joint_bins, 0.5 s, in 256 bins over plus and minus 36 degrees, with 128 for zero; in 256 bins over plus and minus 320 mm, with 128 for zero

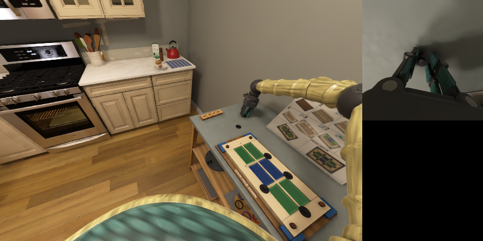R joints 107 20 43 61 -53 -65 14, 969 -212 21, 0 0 -100, 21 -98 0, 28. Torso joints 626. Base. Camera 129 26 620, 69 23 -68, 32 -95 0

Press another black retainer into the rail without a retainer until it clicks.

128 128 128 128 128 128 128 5 128 128 128 128
